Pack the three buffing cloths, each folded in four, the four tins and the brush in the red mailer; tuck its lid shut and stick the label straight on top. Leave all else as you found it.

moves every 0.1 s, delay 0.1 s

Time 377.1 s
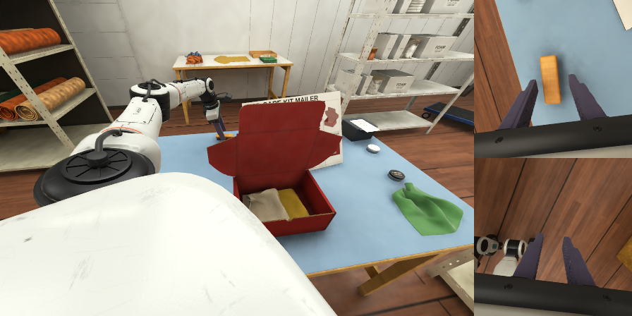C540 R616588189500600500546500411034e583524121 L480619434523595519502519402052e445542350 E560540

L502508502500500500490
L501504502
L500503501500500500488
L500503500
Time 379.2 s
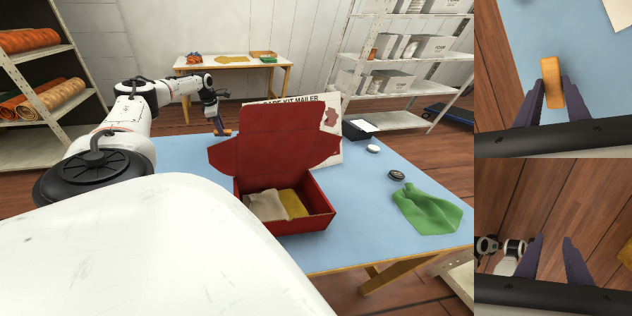C540 R616588189500600500546500411034e583524121 L478610429522596519503519402033e433539346 E560540

L487489475497498502500
L485490472496497502500
L483491469495496502500e477498488
Re500502499 L482492467494496503500e478501486
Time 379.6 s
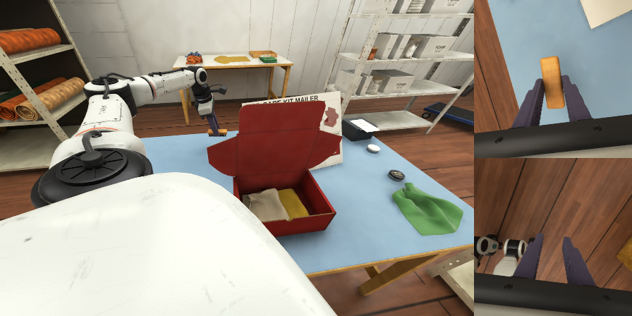C540 R616588189500600500546500411034e583524121 L472605418518597516506515401033e422537340 E560540

L483493466493496503500
L483494465493496503500
L483495463493496504500
L485494463493496503500
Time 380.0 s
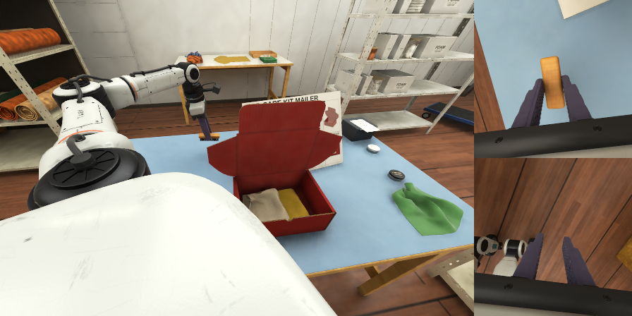C540 R616587189500600500546500411034e583524121 L464602403513599509512507401033e413536333 E560540

L487493464493496503500
L490493465493497503500
L493493466493497502500e488501488
L495493466494497501500e489501488
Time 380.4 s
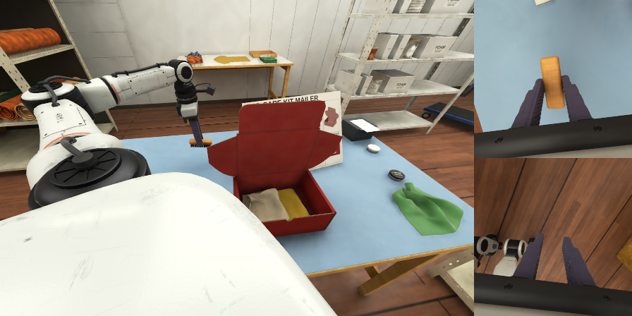C540 R616588189500600500546500411034e583524121 L459599387508600500518499402033e407536327 E560540

L497493466494498501500e490501489
L498493466493498501500e492502491
L499492466492498500500e493499490
L500492465492498500500e492499490
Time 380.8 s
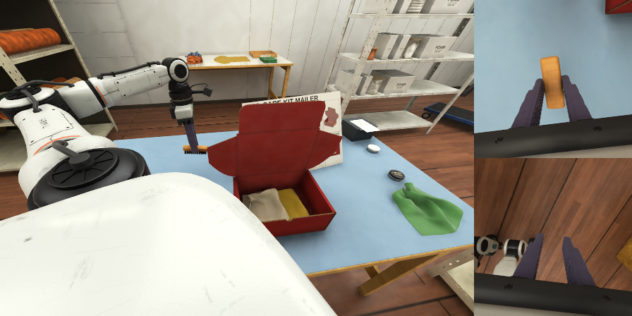C540 R616588189500600500546500411034e583524121 L458596372507599492522491403033e402536322 E560540

L500492464492498500500e493502491
L501493465493498500500e493501490
L502494465493498500500
L502494465494499501500e494493490
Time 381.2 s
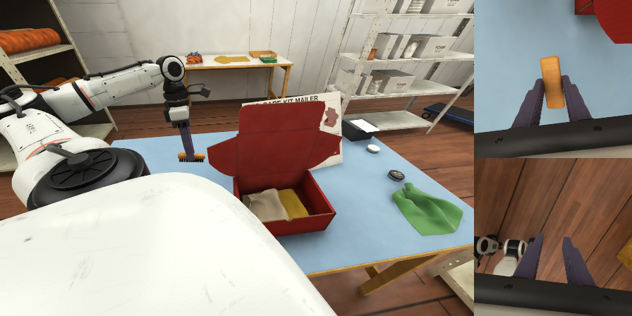C540 R616588189500600500546500411034e583524121 L458593357507598482525481405033e399537317 E560540

L502495467496499502500e494487489
L504496467497498503500e495490491
L506497467497498505500e500492498
L509497468496499508500e504486506
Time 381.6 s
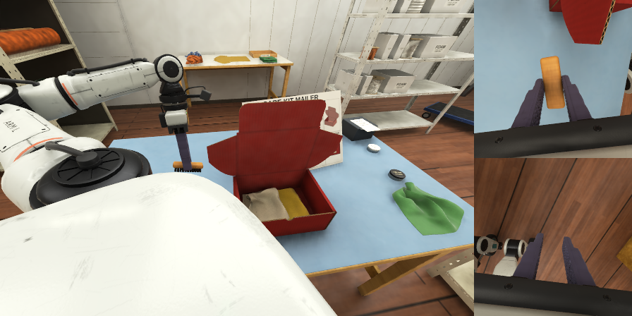C540 R615587189500600500546500411034e583524121 L460590342504597477528477407033e397531314 E560540

L512498468496499510500e512487516
L514498469496499511500
L516498471497499509500
L518498474498500506500
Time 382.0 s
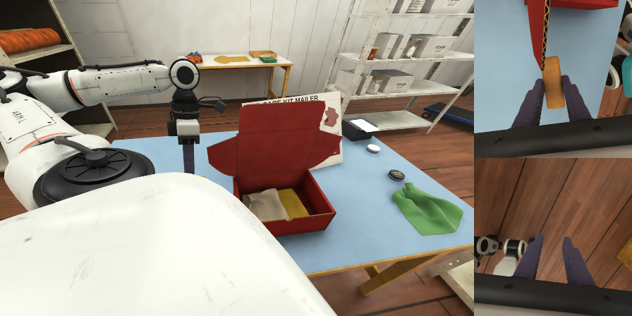C540 R616588189500600500546500411034e583524121 L465590328489595472533477408033e403528322 E560540

L521498476500501504500
L524499478504501503500
L527499481507502503500
L529499485509503503500
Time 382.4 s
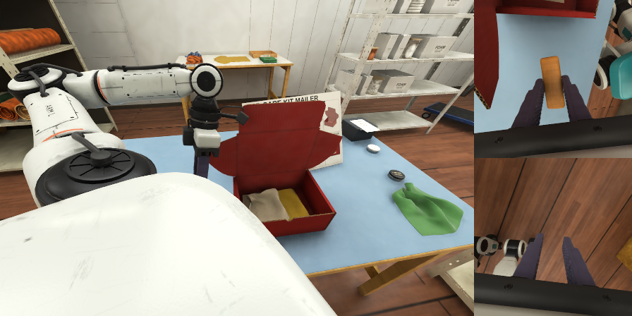C540 R616588189500600500546500411034e583524121 L475589318482596476533483407033e414531334 E560540

L530500491509503503500
L531500496509503502500
L534501501507503500500
L536502505506504497500e543509516
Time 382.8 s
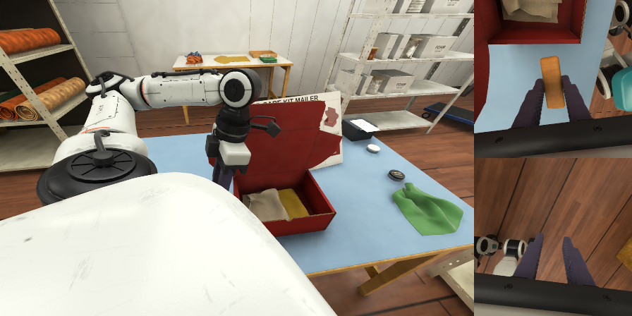C540 R616588189500600500546500411034e583524121 L488589314478597491529498404033e437539348 E560540

L537505507506505494500
L537506507506505491500
L534508506505505490500
L530510506505505490500
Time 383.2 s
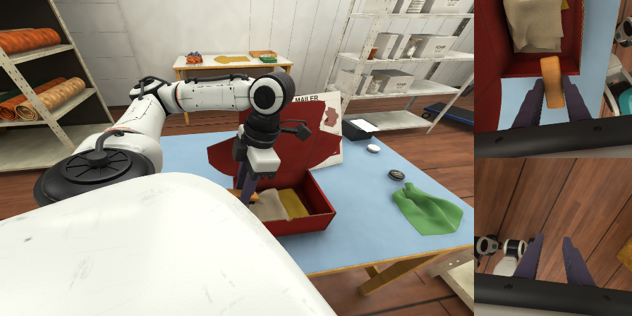C540 R616588189500600500546500411034e583524121 L504591317486599500522504403033e449541351 E560540

L524517506504505490500
L519525506503504490500
L513531506503502492500
L508534505502501494500
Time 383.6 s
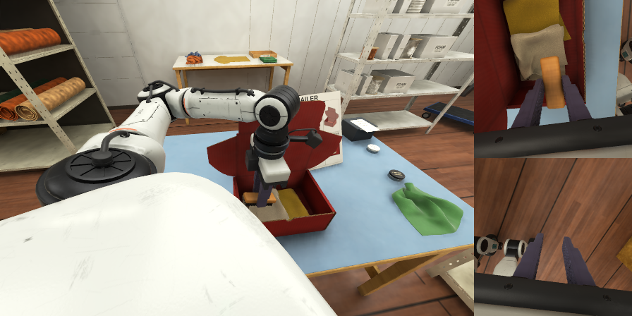C540 R616588189500600500546500411034e583524121 L514600320500600507517507402033e448544350 E560540

L504534504501501495500
L501530503
L500518501
hold
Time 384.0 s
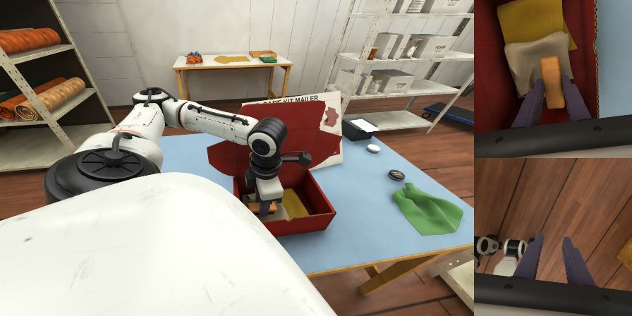C540 R616587189500600500546500411034e583524121 L516614322505600508516507402032e445546349 E560540

hold
L499500500
hold
L500502500500500498500
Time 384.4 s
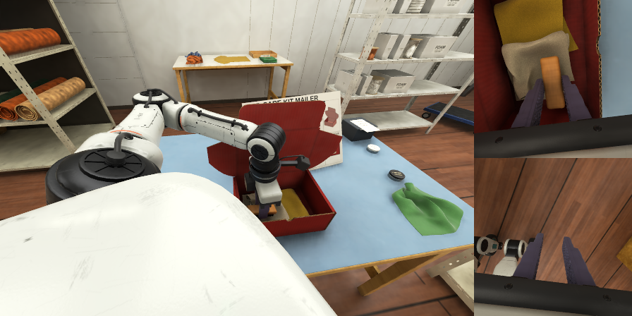C540 R616588189500600500546500411034e583524121 L516614322506600508516507402032e445546349 E560540

L501504500499500497500
L500506500499500497500
L500507500499500497500
L500506500499501496500
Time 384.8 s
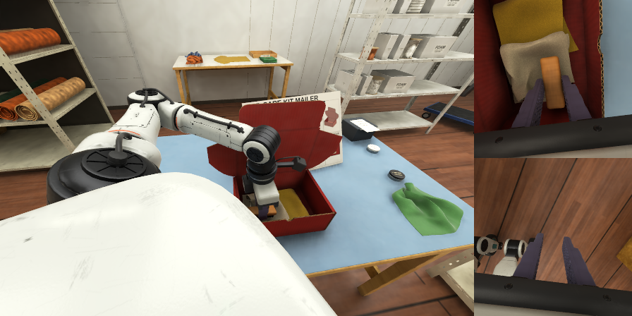C540 R616588189500600500546500411034e583524121 L516617322510599507516505401032e441545348 E560540

L501505501499501497510
L500503500499500498506
L500502500
hold
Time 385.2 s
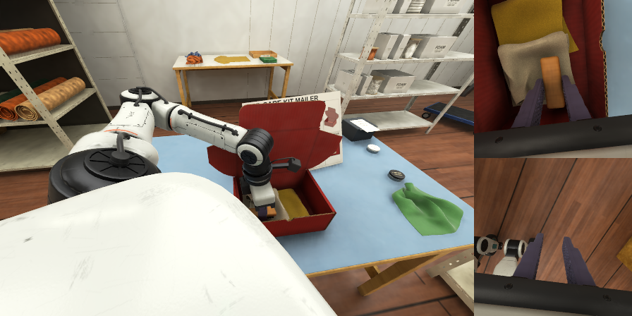C540 R616588189500600500546500411034e583524121 L516618322514599506516504401042e438544348 E560540

L501500500500500500504
hold
L500500500
hold
